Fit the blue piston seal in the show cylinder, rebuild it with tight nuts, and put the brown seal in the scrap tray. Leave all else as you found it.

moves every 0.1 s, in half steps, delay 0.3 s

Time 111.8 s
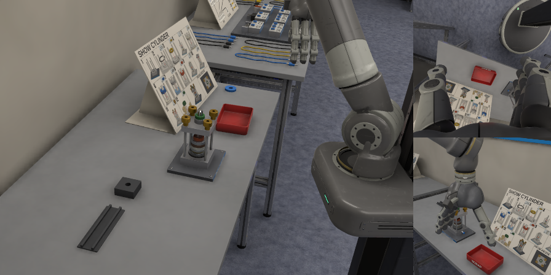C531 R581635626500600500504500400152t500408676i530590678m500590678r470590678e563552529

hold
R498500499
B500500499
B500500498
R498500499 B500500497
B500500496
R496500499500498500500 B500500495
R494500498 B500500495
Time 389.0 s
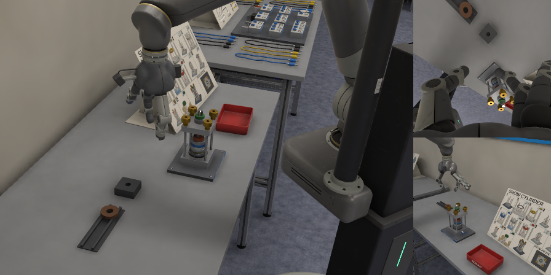C531 R471653513500600503450498587058t500459676i530623659m500539678r470625657e563546505

R440558436499452504500e443542474
R448570444499454504500e443546480
R455586454499456504500
R465592467499460504500
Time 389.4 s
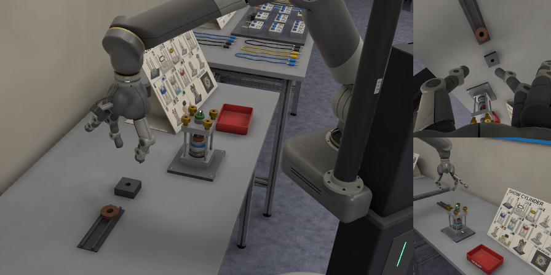C531 R456665495499600502419498558058t500459676i530623659m500539678r470625657e549555499

R478586478501468504500
R489572490501478503500
R496552499499486502500
R499532502497492503500
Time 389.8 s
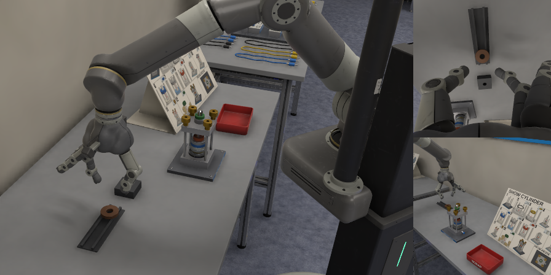C531 R449682488497600502406497535058t500459676i530623659m500539678r470625657e538566496

R501512503
hold
R500500500500500500500
hold
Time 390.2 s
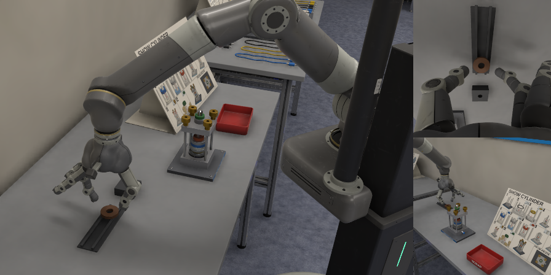C531 R449690488496600501404496528058t500459676i530623659m500539678r470625657e535569497

hold
hold
R502516501
R500534500
R500540500
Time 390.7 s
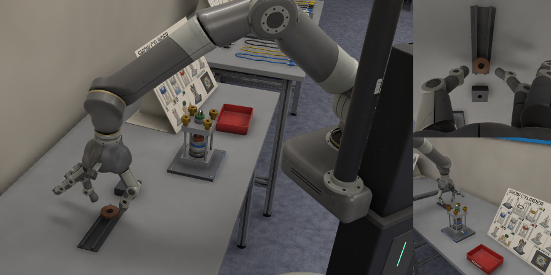C531 R449690488496600501404496528058t500459676i530623659m500539678r470625657e535569497

R500532500t500504500i500502498m500495500
R500516500t500505500
Rt500505500m500494500
Rt500505500m500494500
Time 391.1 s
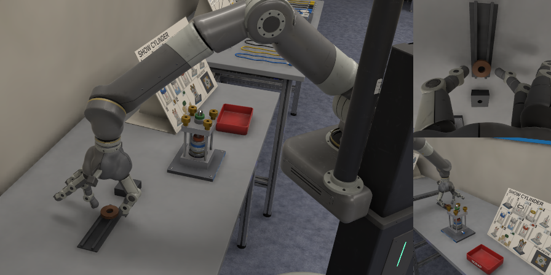C531 R449697488497600501404497528058t500459676i530623659m500539678r470625657e532572496

Rt500505500m500494500
Rt500506500m500494500
Rt500501499m500498499
Rt500505498i500501499m500491497r500497503
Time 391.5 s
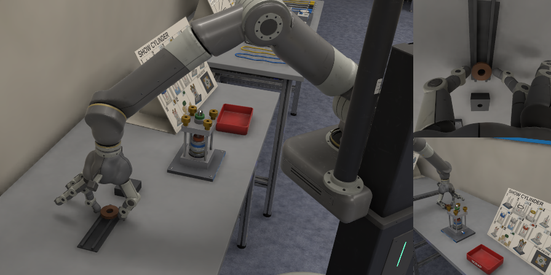C531 R449698488496600501404496528045t500464676i530622660m500532678r470625657e532573496

Rt500509497i500497502m500484495r500493506
Rt500512497i500493505m500481494r500493506
Ri500492506m500482495r500492506
Rt500512497i500495504r500492506
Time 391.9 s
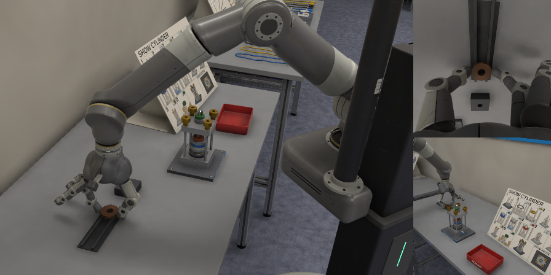C531 R449698488496600501404496528041t500466676i530620661m500530678r470623659e532573496

Ri500498501r500492506
Rr500492505
Rr500492505
R500498500i500502498r500492505
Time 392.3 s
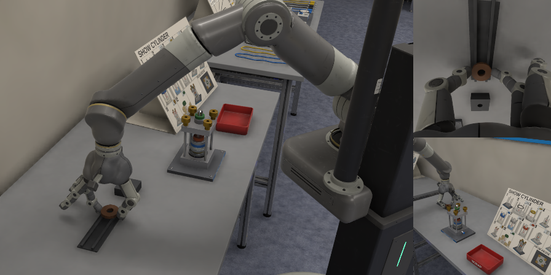C531 R449698488496600501404496528040t500466676i530608670m500529678r470613667e532573496

R500484500r500492505
R502466501r500492504
R504444501502504501500
R504424506502506501500
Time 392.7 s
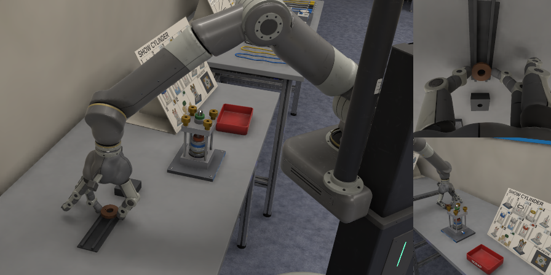C531 R449697488496600501404496528040t500466676i530602674m500529678r470603673e532572496

R511402517500510500500r500496501
R519390530500512500500
R531390545501514498500
R541398559499516497500
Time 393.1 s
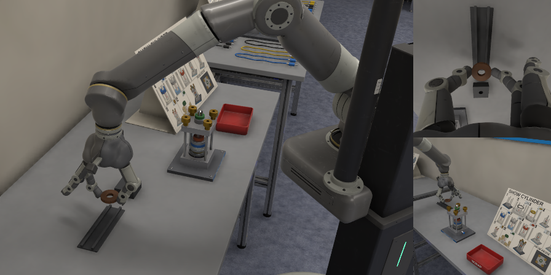C531 R450681490496600502406495532040t500466676i530602674m500529678r470597675e539564498

R548412574499518497500
R556426587501518498500e562454528
R563442592501518498500e563460526
R566454597501518498500
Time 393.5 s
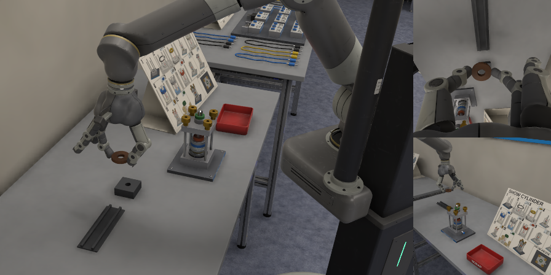C531 R458658502496600502410495543040t500466676i530602674m500529678r470594676e553552505

R568466602501520498500
R569474605501522496500
R569482605501520496500
R569490605501520498500
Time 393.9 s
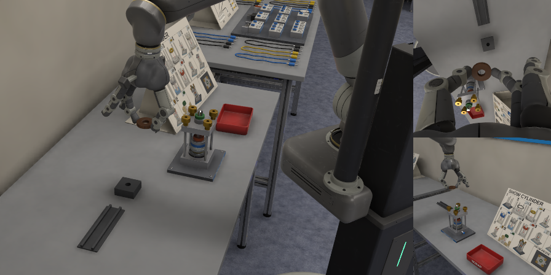C531 R474647526496600502418495558040t500466676i530602674m500529678r470594676e567543512

R571494607501522498500
R571496605501522498500
R569500605501522498500
R569504605501520498500
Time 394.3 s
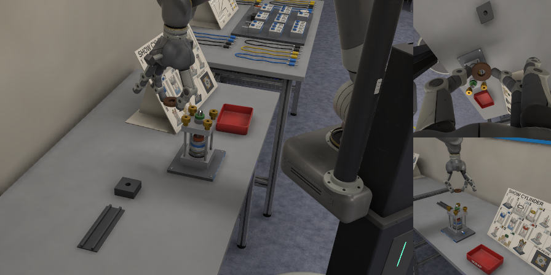C531 R488645547497600503427496568040t500466676i530602674m500529678r470594676e578539518

R570506603501520498500
R570510603501520498500
R570514603503520499500
R568520602502520501500
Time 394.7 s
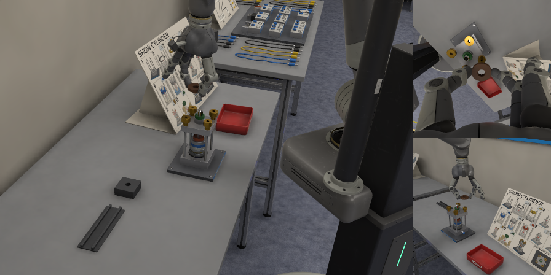C531 R503645570497600503439496579040t500466676i530602674m500529678r470594676e584538523

R566530602500520500500e475506517
R565540599501520498500
R560550595503518499500
R560562589502516501500
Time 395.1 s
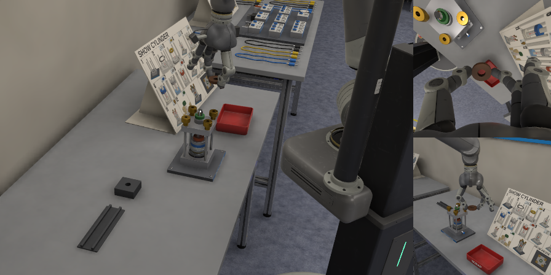C531 R520651596498600503454497589040t500466676i530602674m500529678r470594676e582539527

R553580578502516501500
R541594563502514501500
R528596542502512501500
R517588523502510501500
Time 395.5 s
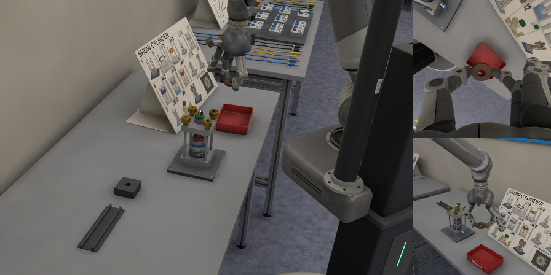C531 R532667614499600503466497594040t500466676i530602674m500529678r470594676e571543536

R507568509502506501500
R499544502502504501500
R498520499
hold
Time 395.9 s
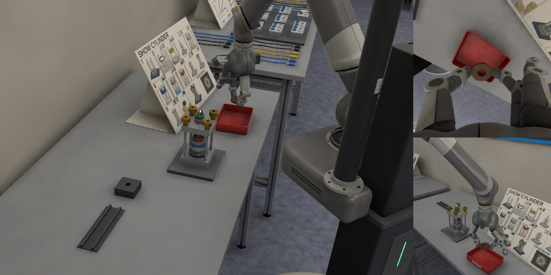C531 R536683619499600503471497596040t500466676i530602674m500529678r470594676e561551545

hold
hold
hold
R499516497
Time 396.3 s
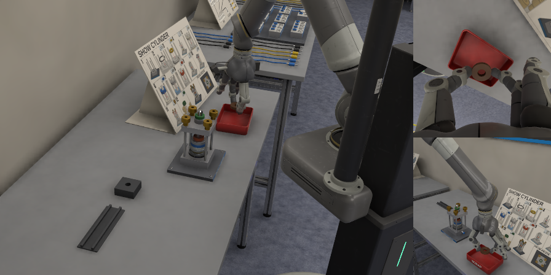C531 R536686619499600504472496596040t500466676i530602674m500529678r470594676e560551546

R499534497500498500500e480516510
R500546500
R501550498500498500500
R501540498502498501500
R501528498t500509498i500505497m500487497
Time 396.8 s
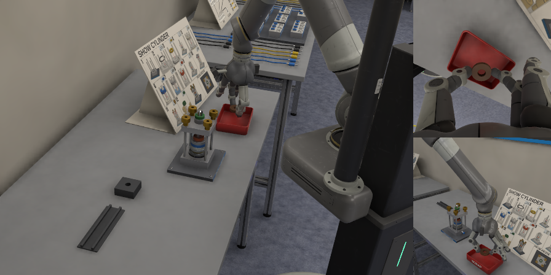C531 R535691619499600504471496596040t500466676i530602674m500529678r470594676e556554548

R500512500t500503499i500502499m500496499
Rt500499500i500501500m500501500
Rt500497500m500502500
Rt500496500m500502500
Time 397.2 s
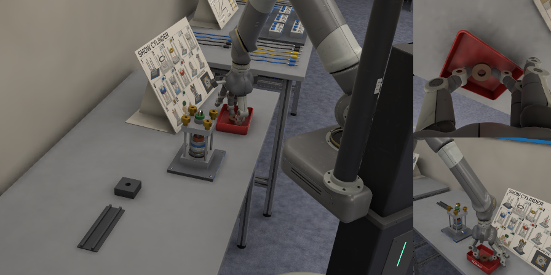C531 R535699619499600504470496595040t500466675i530603674m500530678r470594676e554557551

Rt500495500i500498501m500503499
Rt500494501i500511493m500505500r500514493
Rt500494501i500514491r500517491
Rt500494501i500512492r500521488
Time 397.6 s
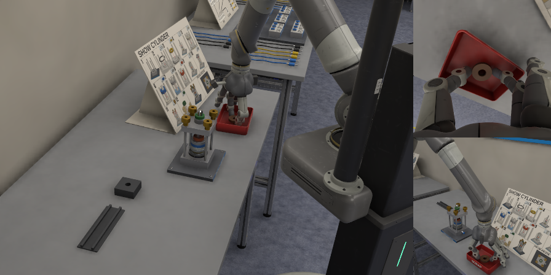C531 R535699619499600504470496595046t500464675i530602674m500533678r470594676e554557551

Rt500494500i500507495r500515490
Rt500495500i500505496r500512491
Ri500505496r500508493
Ri500505496r500506495
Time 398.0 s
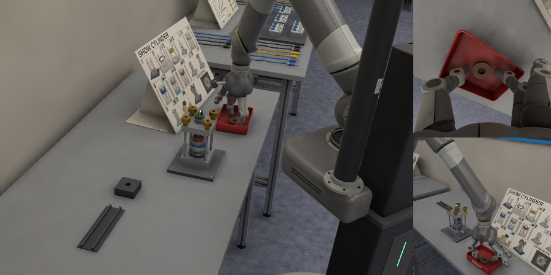C531 R535698619499600504471496595055t500459676i530615666m500537678r470616664e554557551

Ri500505496
Rt500499501i500505495
R500498500t500500501i500505495
R500480500i500505496
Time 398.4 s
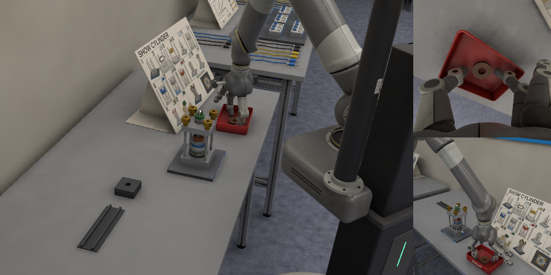C531 R535698619499600504471496595057t500457676i530619662m500537678r470624657e554557551

R500458500t500502500i500503497
R500434500t500503500i500505496
R500416500t500498500i500502498m500506500
R501400498498500499500t500489500m500514500
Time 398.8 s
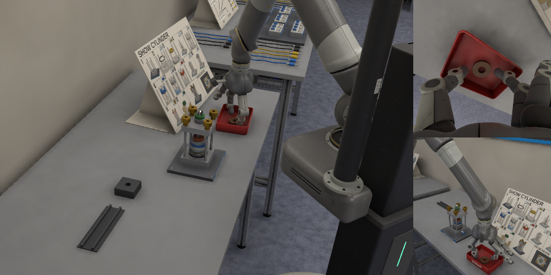C531 R535694619499600504471496595057t500457676i530622659m500537678r470625657e556555549

R504390495496500499500t500497500m500504500
R507386492t500492500m500508500
R512386485497500497500t500487500m500512500
R520392473495500496500m500513500
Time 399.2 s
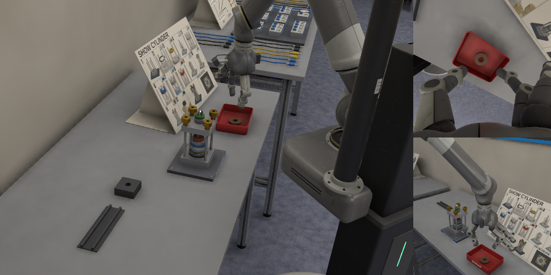C531 R536669618498600504471496596070t500452676i530624657m500546678r470625657e566546541

R526402462t500491499
R534426452496500499500
R537452447
R530476456497500497500t500499500
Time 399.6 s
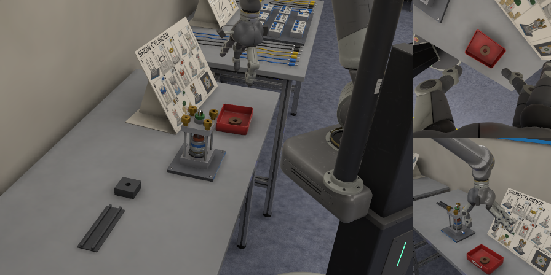C531 R540647611499600502471498596094t500441676i530624657m500558678r470625657e583539532

R521490469
R512498485
R504500495
hold
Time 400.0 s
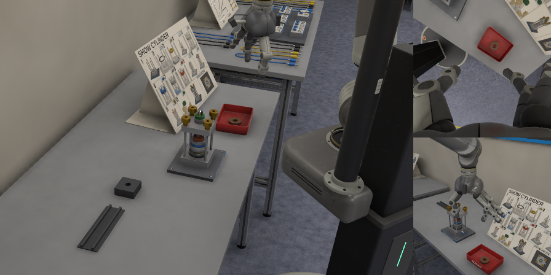C531 R546642603500600501471499596096t500439676i530624657m500558678r470625657e598536527

R500500500498500499500
hold
R500500500
hold
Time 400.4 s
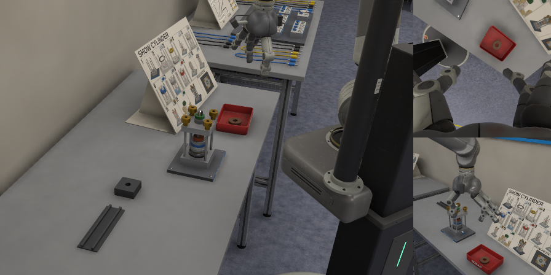C531 R547642602500600500471500596096t500439676i530624657m500558678r470625657e599536526

hold
hold
hold
hold
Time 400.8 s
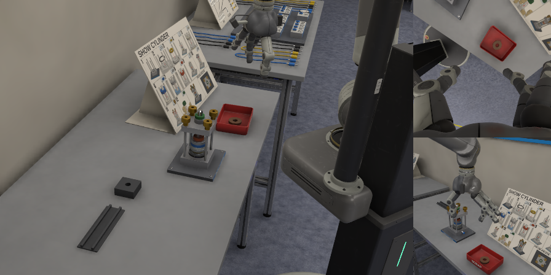C531 R547642602500600500471500596096t500439676i530624657m500558678r470625657e598536527

hold
hold
hold
hold
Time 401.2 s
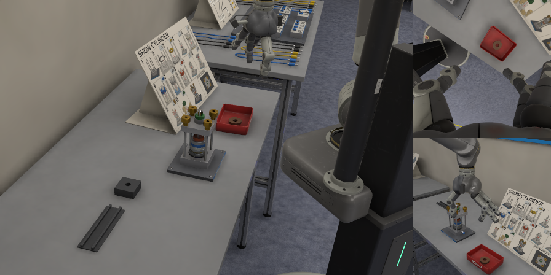C531 R547642602500600500471500596096t500439676i530624657m500558678r470625657e598536527

done
